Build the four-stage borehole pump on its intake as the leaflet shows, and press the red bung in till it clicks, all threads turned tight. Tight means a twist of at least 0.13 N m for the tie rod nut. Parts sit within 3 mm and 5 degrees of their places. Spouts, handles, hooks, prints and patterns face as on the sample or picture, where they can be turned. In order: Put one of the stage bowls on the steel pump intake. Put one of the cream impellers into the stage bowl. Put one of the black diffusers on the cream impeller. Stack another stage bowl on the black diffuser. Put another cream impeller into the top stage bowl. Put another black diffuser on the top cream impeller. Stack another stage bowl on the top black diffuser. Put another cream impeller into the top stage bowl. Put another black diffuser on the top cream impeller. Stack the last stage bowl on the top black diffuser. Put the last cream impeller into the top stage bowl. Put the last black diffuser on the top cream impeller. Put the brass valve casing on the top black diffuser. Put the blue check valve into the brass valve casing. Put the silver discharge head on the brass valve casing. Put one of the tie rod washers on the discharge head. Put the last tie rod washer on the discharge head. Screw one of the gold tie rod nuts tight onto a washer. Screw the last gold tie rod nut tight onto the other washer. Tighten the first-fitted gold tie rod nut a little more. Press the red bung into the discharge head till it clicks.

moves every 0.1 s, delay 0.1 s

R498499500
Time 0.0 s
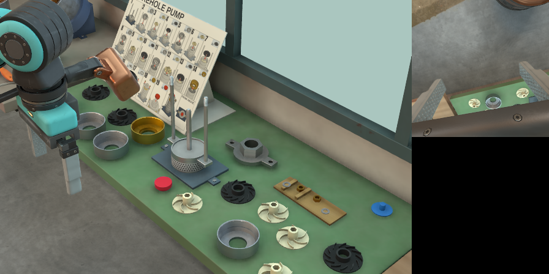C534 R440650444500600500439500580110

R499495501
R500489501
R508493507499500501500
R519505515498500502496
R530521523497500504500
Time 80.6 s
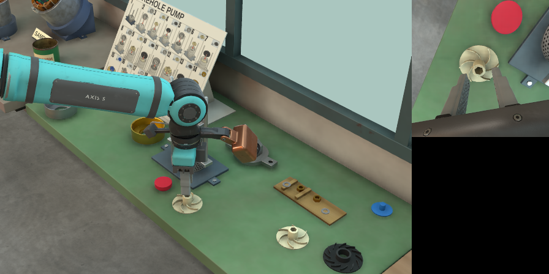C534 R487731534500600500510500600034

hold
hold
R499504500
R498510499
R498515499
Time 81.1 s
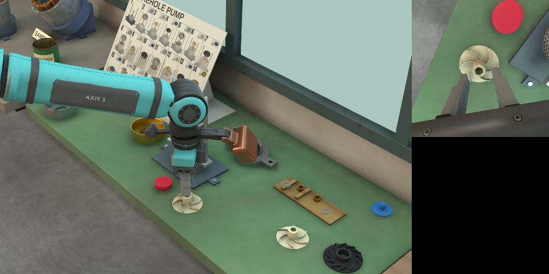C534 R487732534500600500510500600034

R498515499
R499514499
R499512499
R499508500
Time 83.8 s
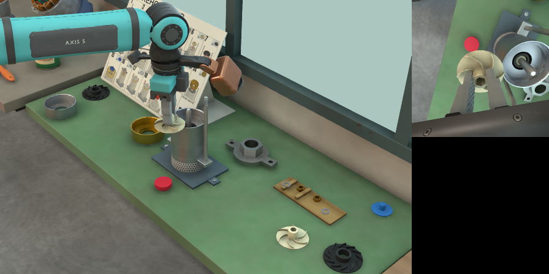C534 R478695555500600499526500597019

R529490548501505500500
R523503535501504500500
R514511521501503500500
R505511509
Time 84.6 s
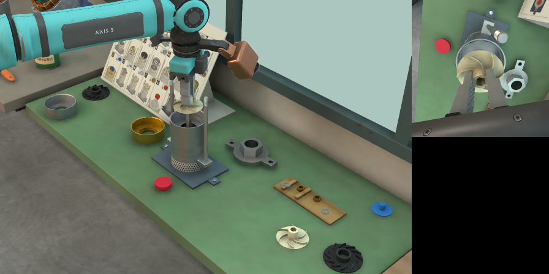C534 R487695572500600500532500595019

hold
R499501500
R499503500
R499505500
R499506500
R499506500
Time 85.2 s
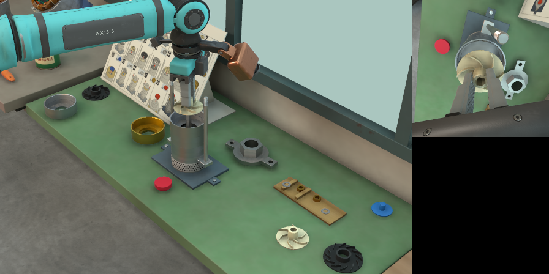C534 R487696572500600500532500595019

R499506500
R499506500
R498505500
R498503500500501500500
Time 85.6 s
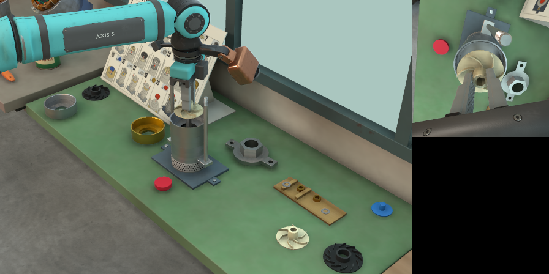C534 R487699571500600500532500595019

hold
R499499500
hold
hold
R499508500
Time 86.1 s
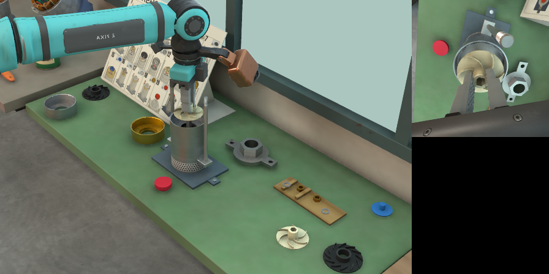C534 R487700572500600500533500594019

R499517500
R499524500
R498525500
R498520500
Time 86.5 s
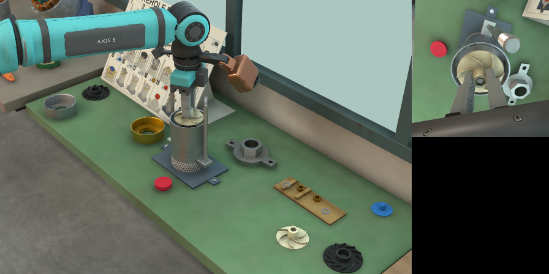C534 R487705572500600500533500594019

R498514500
hold
R499502500
hold
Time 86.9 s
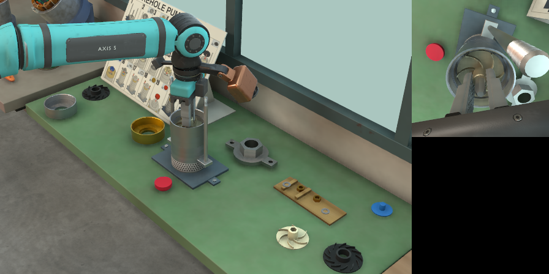C534 R487711572500600500533500594019

hold
R499499500500500500512
hold
hold
hold
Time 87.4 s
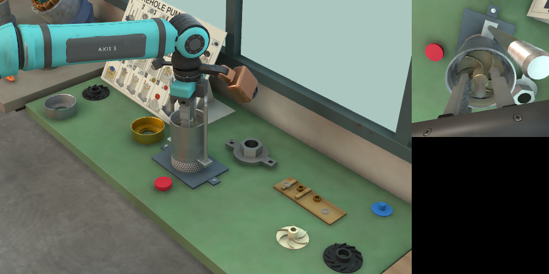C534 R487711572500600500533500594031

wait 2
R499487500
R499474501
R498456501
R497443502
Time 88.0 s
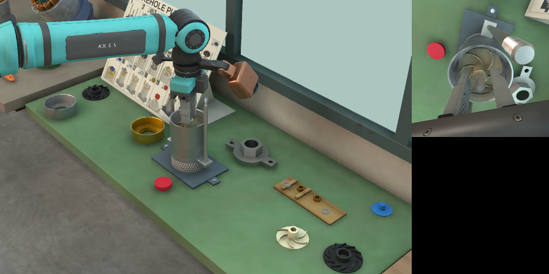C534 R487708572500600500533500594031

R493436507500501500500
R487436514500502500514
R478445526
R469456536500502500500
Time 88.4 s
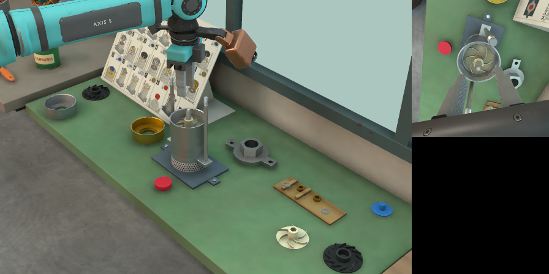C534 R485686574500600500534500594045

R462474545500503500500
R458488550
R456502552500502500500
R456511552500502500500
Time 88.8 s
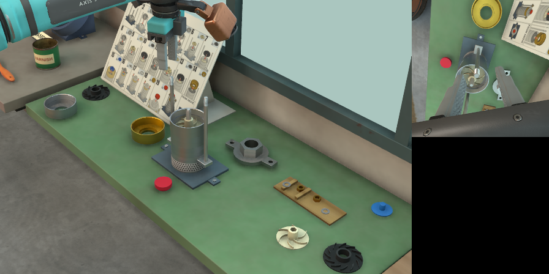C534 R473678589500600500537500593045

R457518551500503500500
R458523550
R459526549500502501500
R460528548500502500500
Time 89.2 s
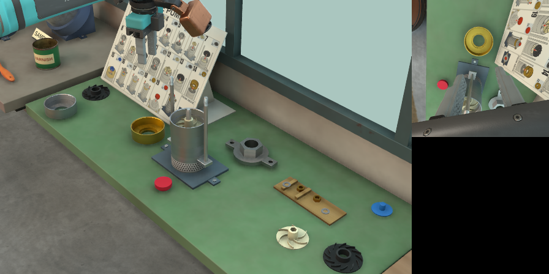C534 R459685606500600499539500592045

R461530547501502500500
R461532546501503500500
R461534545
R462535545500502500500
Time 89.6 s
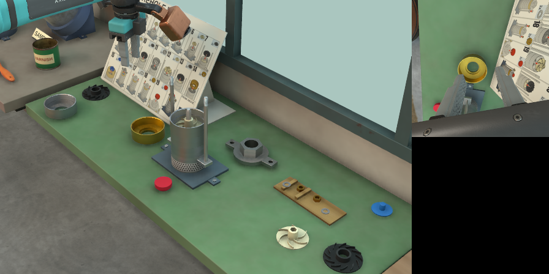C534 R446695622500600500542500591045

R463536545500502500500
R463537544501502500500
R463538543501503501500
R464539542
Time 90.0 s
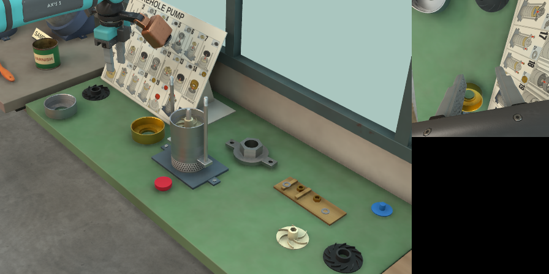C534 R435706635500600499544500590045

R465540542500502500500
R465540541500502500500
R467540539500502500500
R469540536501502500500
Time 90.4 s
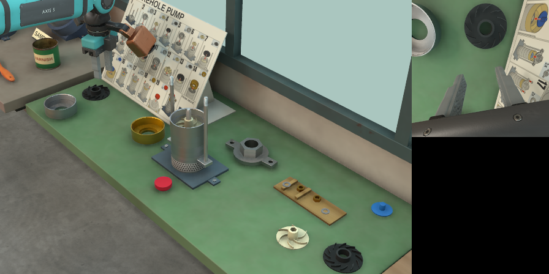C534 R422721651500600499546501589045

R476534529501502500500
R483525520
R490514510
R495506504
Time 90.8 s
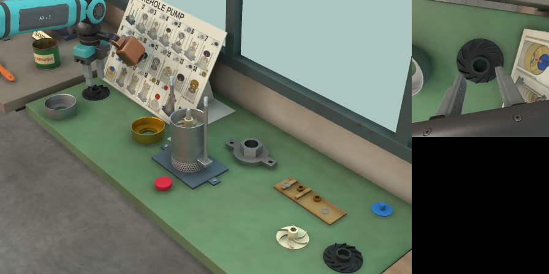C534 R414733661500600500548500588045

hold
hold
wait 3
R500498498
R501498497
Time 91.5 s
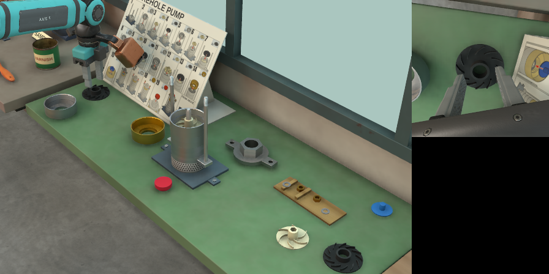C534 R414734662500600500548500588045

hold
hold
hold
hold
R500505498
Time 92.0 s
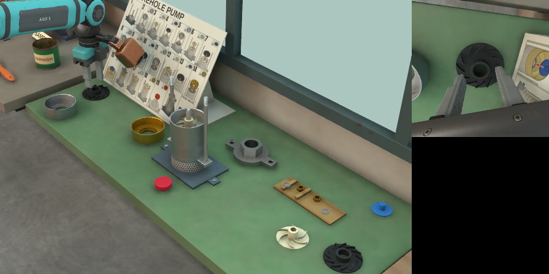C534 R414734661500600500548500588045

R501512498
R501517498
R500516498
R499511498
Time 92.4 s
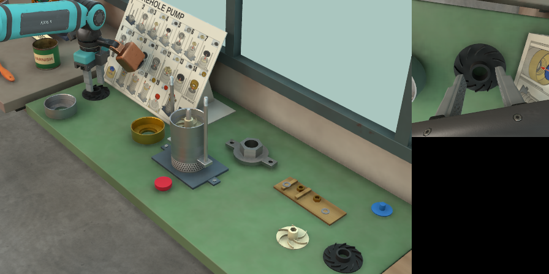C534 R414738661500600500548500588045

hold
hold
R500499499500500500481
hold
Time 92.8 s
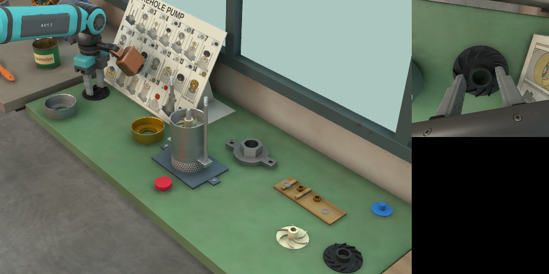C534 R414740661500600500548500588045

hold
R500498499
hold
R500498499500500500493
hold
R500498499500500500504
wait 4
R501490498
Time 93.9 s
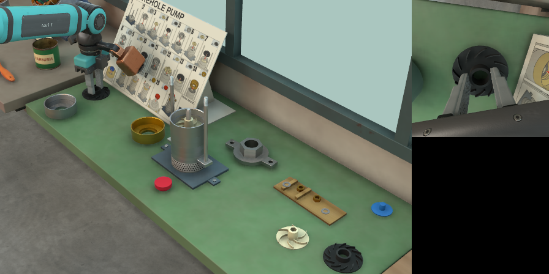C534 R414740661500600500548500588031

R503480495
R511468485500499500500
R519460474500498500500
R528456464500497500500
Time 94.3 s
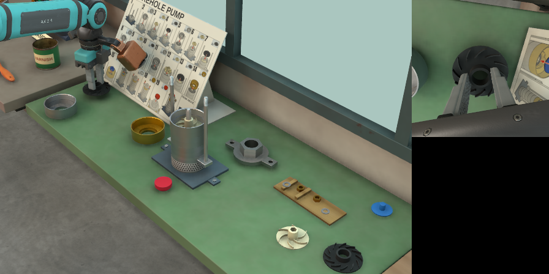C534 R416734659500600499548500588031

R532454459500497500500
R534455457500496500500
R534456456500496500500
R534457456500496500500
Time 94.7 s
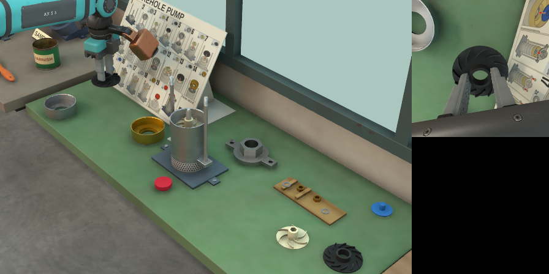C534 R427719646500600500544500590031

R535457455500496500500
R535458455500496500500
R536458454
R536460454500497500500
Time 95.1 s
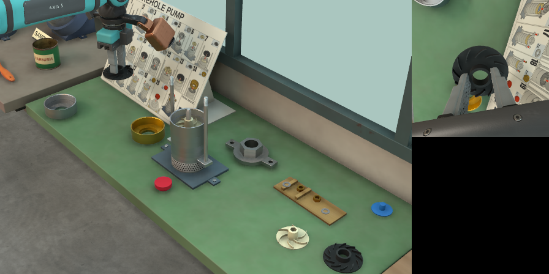C534 R438705631500600500540500592031

R536460454500496499500
R536461453500496499500
R537462453499496500500
R537463452499496500500
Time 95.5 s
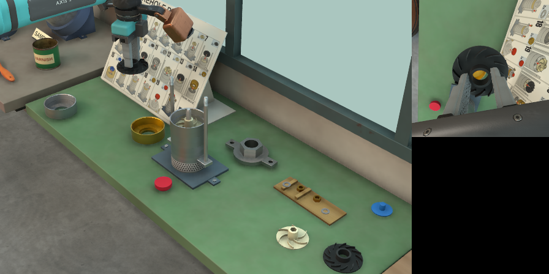C534 R451693616500600500536500593031

R538465452499496500500
R538467451500496500500
R538468450500497500500
R539471450500497500500
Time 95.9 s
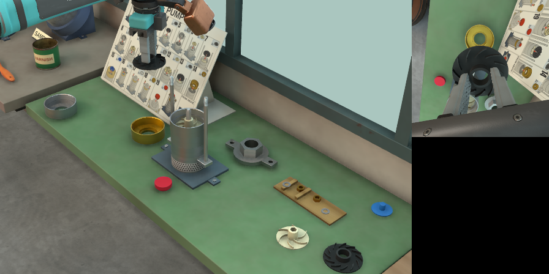C534 R464681601499600500532500595031

R540474449500497499500
R541481448500496499500
R541489448500496499500
R537507453499496500500
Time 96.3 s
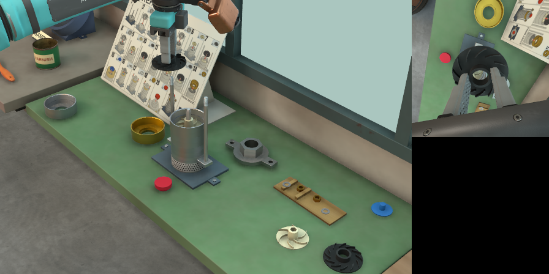C534 R478674584500600500528500596031

R530526461499497500500
R519543474499497500500
R509552486
R502547495
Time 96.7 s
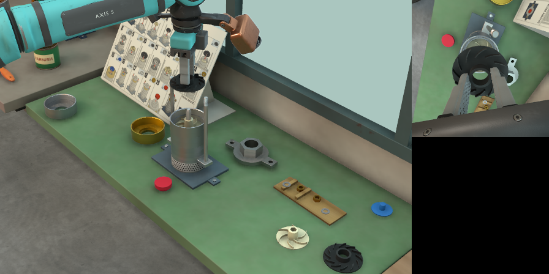C534 R488683572499600500524500597031

R499537499
R498521500
hold
hold
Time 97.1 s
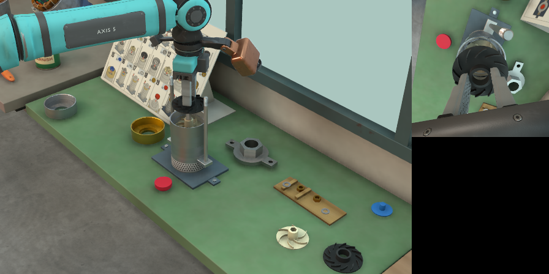C534 R488695571500600500524501597031

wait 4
R498499502
hold
hold
hold
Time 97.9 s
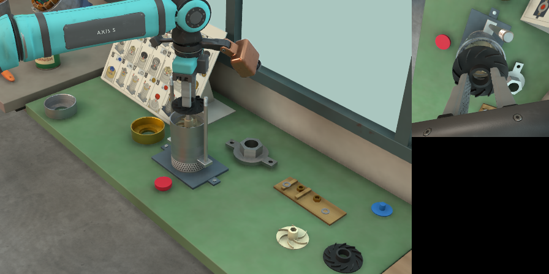C534 R488695571500600500524500597031

R498498500
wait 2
R498504500
R498510500
R499518500
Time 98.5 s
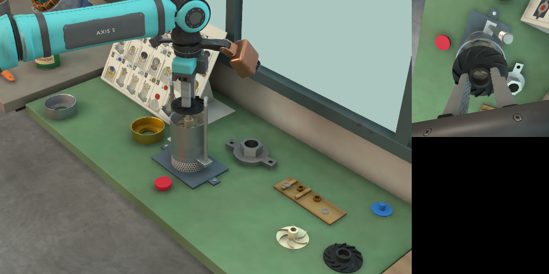C534 R487696571500600500524500597031

R499523500
R499523500
R499518500
R498513500
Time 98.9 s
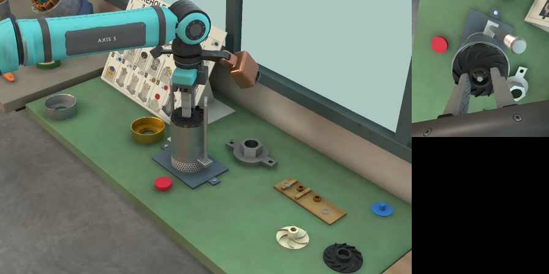C534 R488704571500600500524501597031

R498511500
R499509500
R499507500
hold
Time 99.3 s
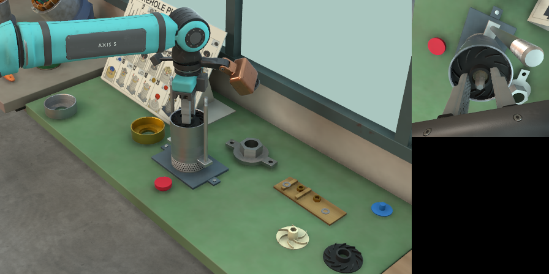C534 R487708571500600500524500597031

hold
hold
R499499500
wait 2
R499499500500500500510
R499499500500500500508
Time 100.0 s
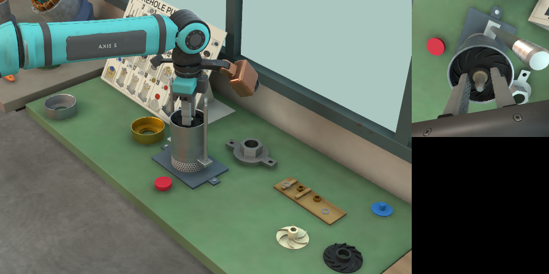C534 R488708571500600500524500597031

hold
hold
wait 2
R498488500
R498475500
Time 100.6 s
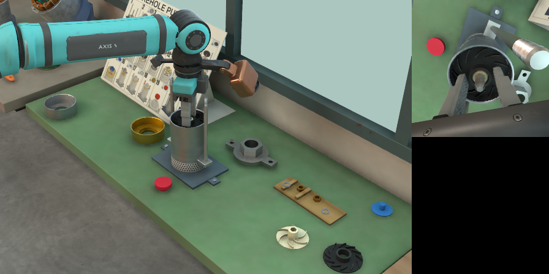C534 R488709571500600500524500597039

R498456500
R499443500500500499540
R497436502500500500540
R493438504500500500540
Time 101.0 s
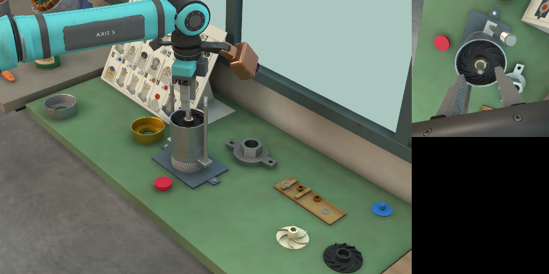C534 R488695571500600500524500597054

R479450513500499500540
R465466523500499500523
R452483531
R446497535500499500500
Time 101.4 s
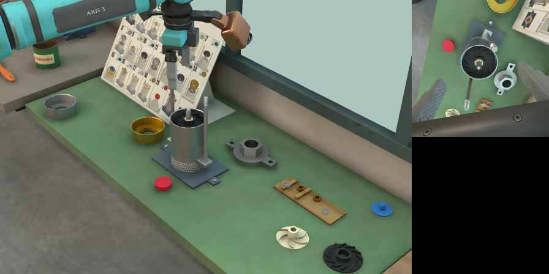C534 R480679576500600500523500597106

R444508537
R444514537500498500500
R445518537
R445520536
